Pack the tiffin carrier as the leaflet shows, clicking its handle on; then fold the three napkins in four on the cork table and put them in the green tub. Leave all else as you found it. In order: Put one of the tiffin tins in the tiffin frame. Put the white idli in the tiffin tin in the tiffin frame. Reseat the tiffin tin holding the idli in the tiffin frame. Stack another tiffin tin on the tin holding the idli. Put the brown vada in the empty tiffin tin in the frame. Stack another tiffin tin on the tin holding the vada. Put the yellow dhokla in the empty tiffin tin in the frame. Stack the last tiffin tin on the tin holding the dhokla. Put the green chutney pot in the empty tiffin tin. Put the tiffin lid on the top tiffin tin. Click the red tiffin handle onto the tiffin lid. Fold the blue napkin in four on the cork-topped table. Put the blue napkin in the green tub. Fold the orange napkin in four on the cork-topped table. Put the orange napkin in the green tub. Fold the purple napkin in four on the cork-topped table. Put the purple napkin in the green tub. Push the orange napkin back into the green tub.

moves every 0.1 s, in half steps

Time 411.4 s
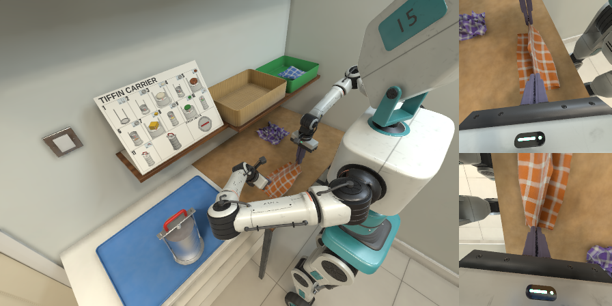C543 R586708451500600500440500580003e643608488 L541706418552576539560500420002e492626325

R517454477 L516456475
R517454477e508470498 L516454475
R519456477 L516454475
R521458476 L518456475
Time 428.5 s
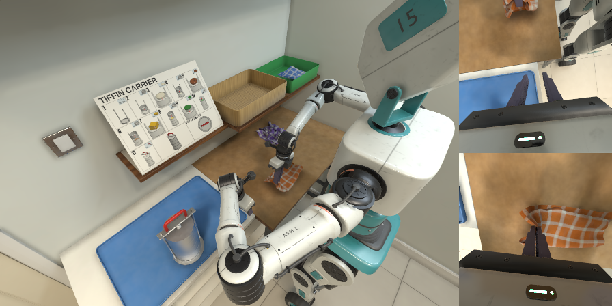C543 R552713424492599494575510565004e609615474 L509697375522595521570500429039e501613288

R534462531490498511500
R538468530488500511500
R539472533488500511500
R540480535488500511500
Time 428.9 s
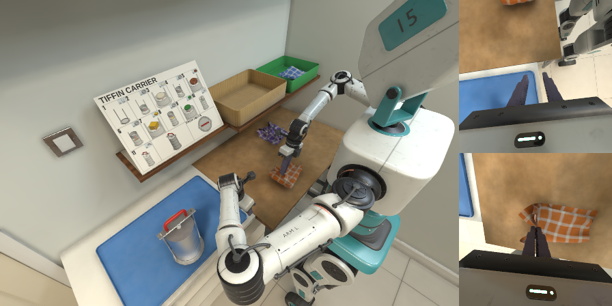C543 R560705431483597486573522565004e627611484 L509697375522595522570500429039e501613288

R540490535488500511500
R542502535488500511500
R542514537488500511500e588510513
R542522535488500511500
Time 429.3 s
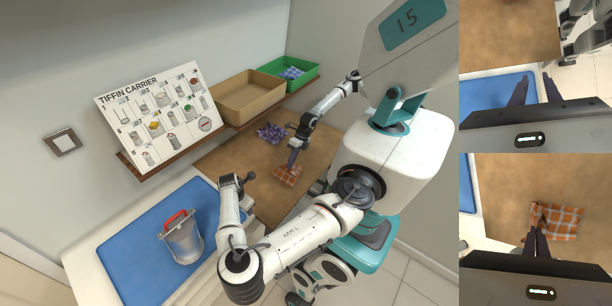C543 R570705439474594477571534562004e648613489 L509697375522595522570500429039e501613288

R539524533489500513500
R537530532489500513500
R534534531489500513500
R529534526490500511500
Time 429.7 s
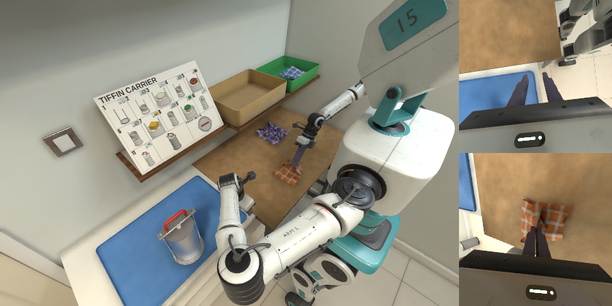C543 R578711447465588469566547558004e666618488 L509697375522595522570500429039e501613288

R524532521490498511500
R516524516492498508500
R511516512495500505500
R505508505
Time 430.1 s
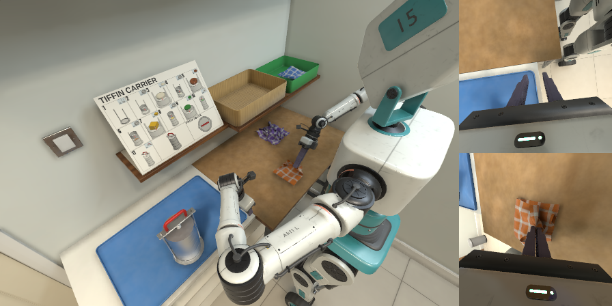C543 R582717450460584464563554556004e673621486 L509697375522595521570500429039e501613288

hold
R500500500
hold
hold
R500502500502500500500
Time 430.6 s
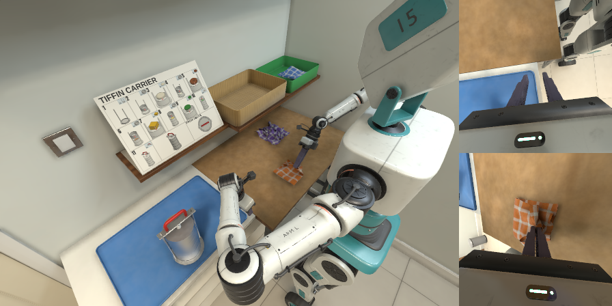C543 R582717451460584464563554556004e673621486 L509697375522595521570500429039e501613288

R502504501505500497500
R505506503506500492500
R506510507508500490500
R506510507510500489500
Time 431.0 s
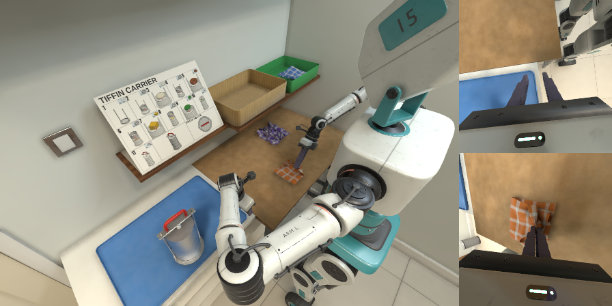C543 R583719451465588469566547559004e671621487 L509697375522595521570500429039e501613288

R506510507510500489500e479492505
R503506505506500492500e481488505
R502504501505500495500
R502502501
